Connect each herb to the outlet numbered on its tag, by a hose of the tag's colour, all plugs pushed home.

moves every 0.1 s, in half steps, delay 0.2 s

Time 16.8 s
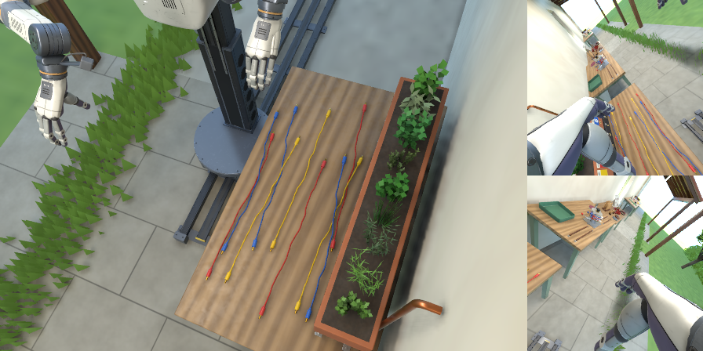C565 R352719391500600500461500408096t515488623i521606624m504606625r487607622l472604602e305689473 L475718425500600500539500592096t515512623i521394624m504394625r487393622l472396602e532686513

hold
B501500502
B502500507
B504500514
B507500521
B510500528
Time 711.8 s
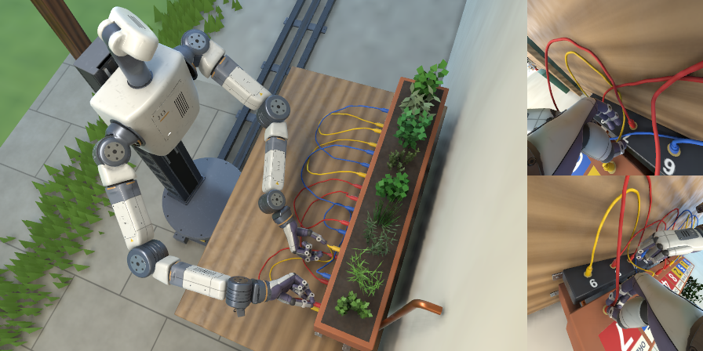C565 R499823291586517453532555578000t517543624i526556627m506548623r490542561l478540556e378810324 L510839336594516471533446577026t515474625i524433625m506432625r490460566l479461559e477806448

R523506489
R523504486
hold
hold
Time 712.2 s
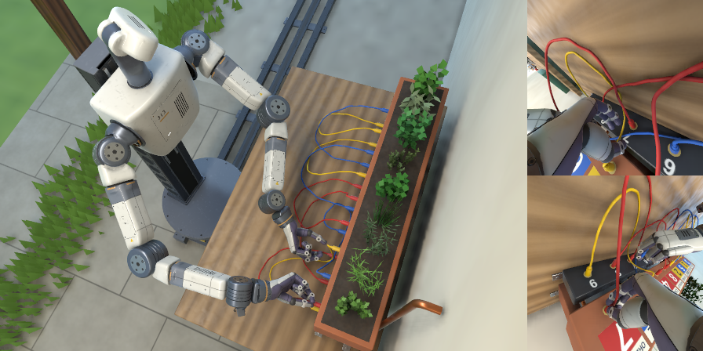C565 R499823291586517453532555577000t517542624i525556627m506548623r490542561l478540556e378810324 L510839336594516471533446577026t515474625i524433625m506432625r490460566l479461559e477806448

R516502491
R510502495r500499501
R505502497t499500499i498497498m500505501l501500501
R504502498t499491500i500505499m501513502r500500502l500500502
Rt498485500i500511499m501519502r500500502
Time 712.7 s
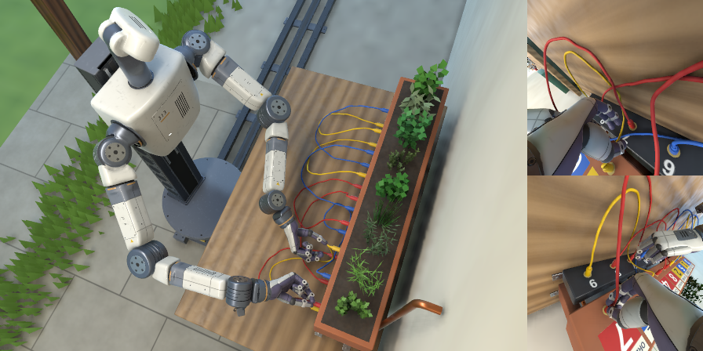C565 R499823291586517452532555577000t517542624i525556627m506548623r490541562l478540556e377811324 L511840336594516471533446577026t515474625i524433625m506432625r490460566l479461559e477806448

Rt498484501i499511499m501519503r500500502l500500502
R503502500t499491501i499509499m500516503r500500502
Ri498503500m500505501r500500502
Ri499500500m500499500l501499501
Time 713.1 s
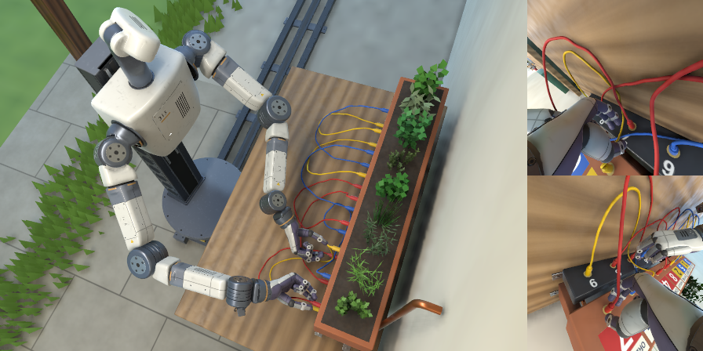C565 R500823291586516452533555577026t514527624i525568625m507568625r490541564l478540558e377811324 L511840336594516471533446577026t515474625i524433625m506433625r490460566l479461559e477806448

R496498502r500499501
R489490506i500499500
R479478511
R475466513
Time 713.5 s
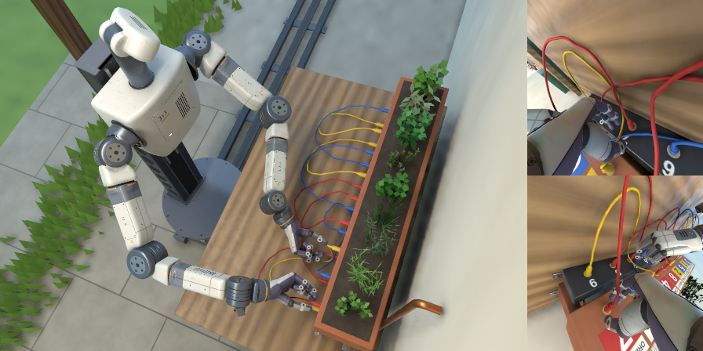C565 R499822291586516452533555577027t515526625i524568625m506568625r490540566l479539559e375811323 L511840336594516471533446577026t515474625i524433625m506432625r490460566l479461559e477806448

R477462514
R485474508
hold
R501500499
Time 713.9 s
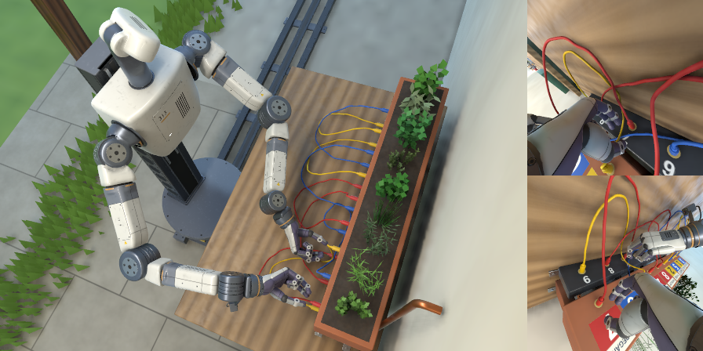C565 R494815294586516452533555577027t515526625i524567625m506567625r490540566l479539559e370809321 L511840336594516471533446577026t515474625i524433625m506432625r490460566l479461559e477806448

hold
hold
hold
R493500502503504503500 L491498510
R483498501509510505500 L481494524e515502522
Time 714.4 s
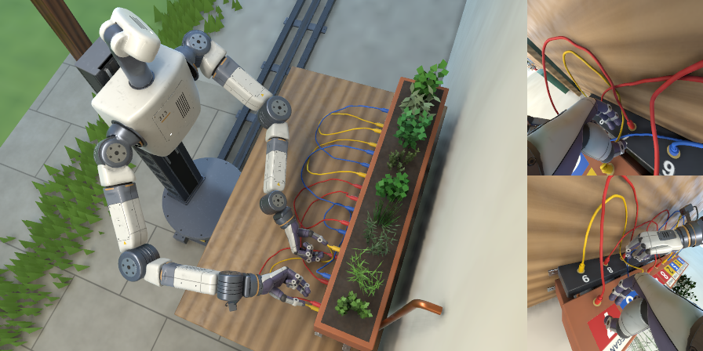C565 R494815294586516452533555577027t515526625i524567625m506567625r490540566l479539559e371809321 L511840336594516471533446577026t515474625i524433625m506433625r490460566l479461559e477806448

R470496503516516509500e475488489 L468490544e522506538
R461496505522522512500 L462484554499498501500e522508547
R455494505523526513500 L463474550496494504500
R455496502525526511500 L472464534492490512500
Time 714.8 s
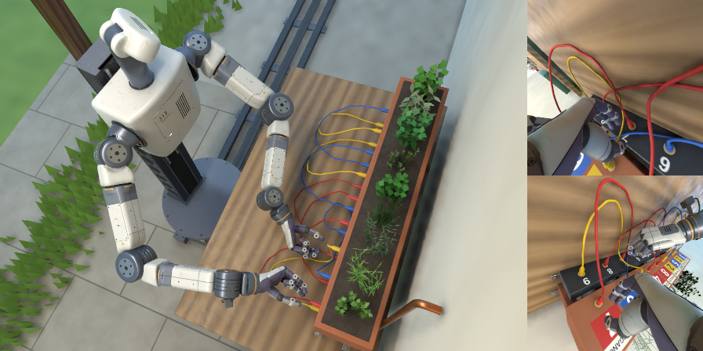C565 R490815294581524447537550578027t515526625i524567625m506567625r490540566l479539559e366807319 L506839342594516471533446577026t515474625i524433625m506433625r490460566l479461559e480807455

R456496498525526509500 L484452518490488518500
R455498497525526509500 L491446508487484521500
R455496500526528507500 L495442506486482522500
R455494500526528504500 L492442506486484522500
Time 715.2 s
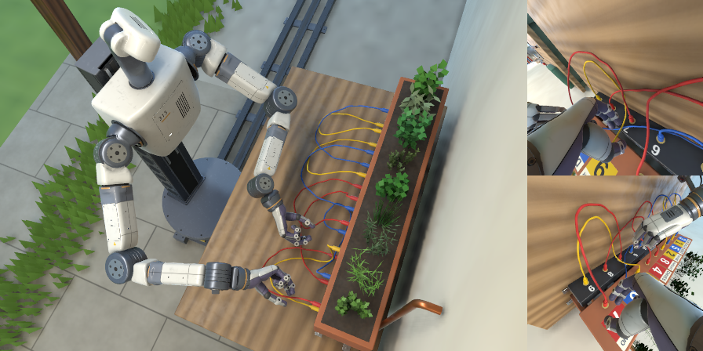C565 R480815294568540438548539578027t515526625i524567625m506567625r490540566l479539559e360805318 L501831349594523476532454583026t515474625i524433625m506433625r490460566l479461559e482807458

R455496500524528503500 L489446509486484522500
R455496500524528500500 L484454515486482522500
R455496500523530499500 L474468523486482522500
R453496501521532497500 L463480532484484521500
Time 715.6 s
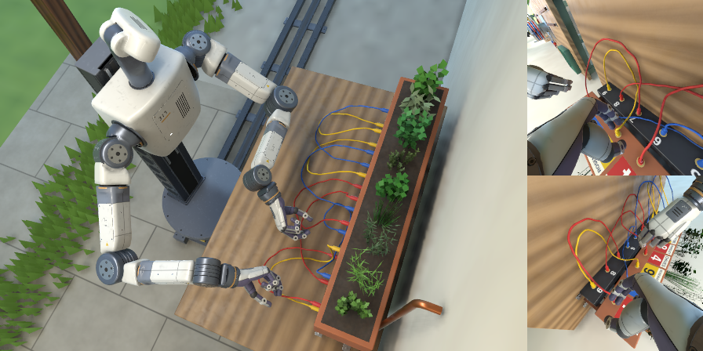C565 R470814294553553434563527573027t515526625i524567625m506567625r490540566l479539559e353804317 L499820351592537484528468590026t515474625i524433625m506433625r490460566l479461559e482806457

R455496502521532495500 L458486538485484519500
R453496501518532492500 L458486541487482521500
R455496500515532492500 L458490538486482522500
R453496498514534491500 L458490538486482522500
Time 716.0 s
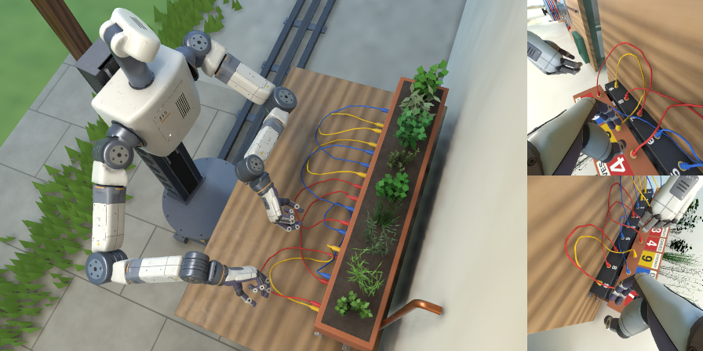C565 R459814294540562433579515560027t515526625i524567625m506567625r490540566l479539559e345803318 L491816358587549490521482596026t515474625i524433625m506433625r490460566l479461559e480810459

R455496500512534489500 L458490538486482522500e489520506
R456496501509532490500 L459488536487484521500
R466498502507526493500 L469490529491488516500
R476498500504520496500 L477494520493492510500
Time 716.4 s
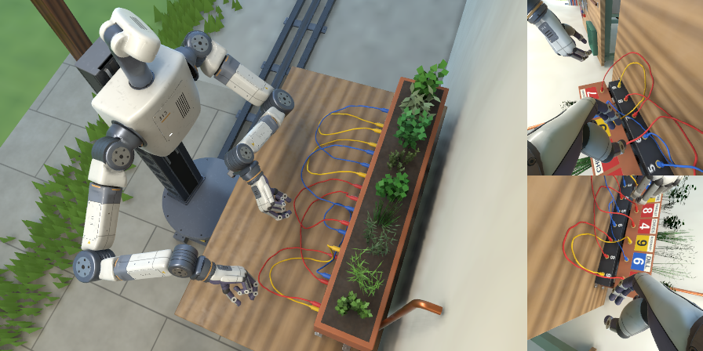C565 R450813293529566431590505543027t515526625i524567625m506567625r490540566l479539559e338802319 L483814365580560494512494599026t515474625i524433625m506433625r490460566l479461559e478814460

L489498509497494506500
hold
R500500500500500500500 L501500499500500500500
hold
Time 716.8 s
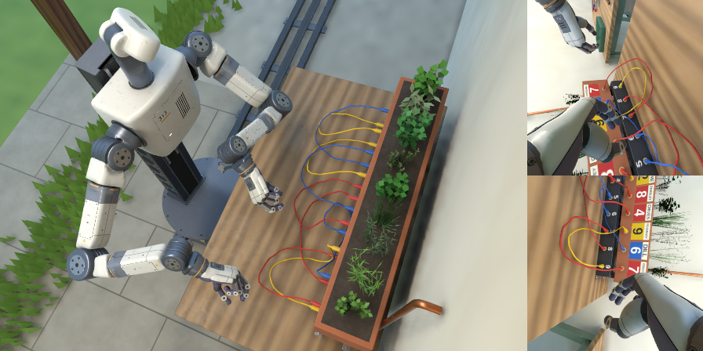C565 R445813294522567429596500530027t515526625i524567625m506567625r490540566l479539559e334802320 L478813370574567496505500600026t515474625i524433625m506433625r490460566l479461559e477817460

hold
hold
hold
hold
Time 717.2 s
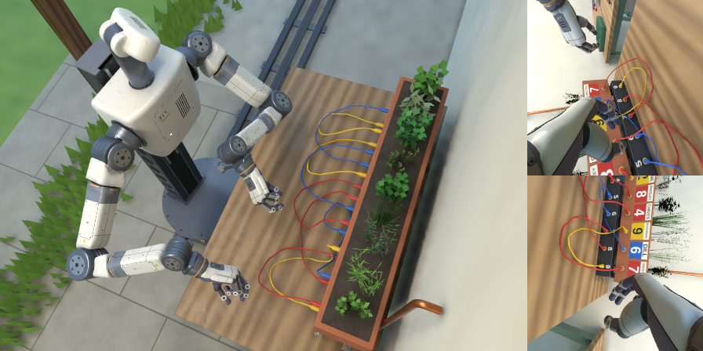C565 R445813294522567429596500530027t515526625i524567625m506567625r490540566l479539559e334802320 L478813370574567496505500600026t515474625i524433625m506433625r490460566l479461559e477817460

hold
hold
hold
hold
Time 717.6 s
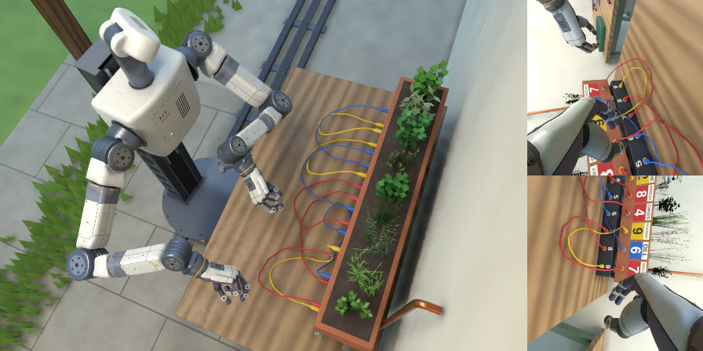C565 R445813294522567429596500530027t515526625i524567625m506567625r490540566l479539559e334802320 L478813370574567496505500600026t515474625i524433625m506433625r490460566l479461559e477817460

hold
hold
hold
hold
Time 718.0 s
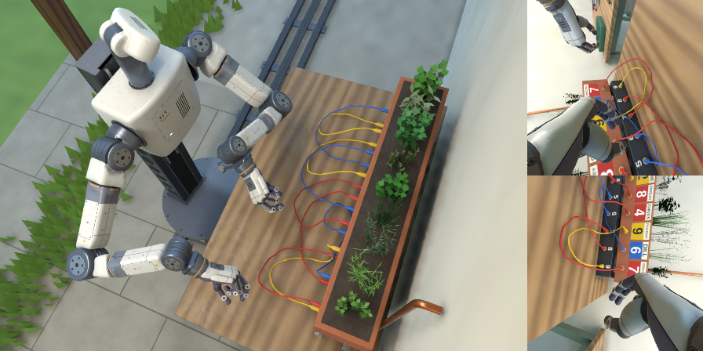C565 R445813294522567429596500530027t515526625i524567625m506567625r490540566l479539559e334802320 L478813370574567496505500600026t515474625i524433625m506433625r490460566l479461559e477817460

done
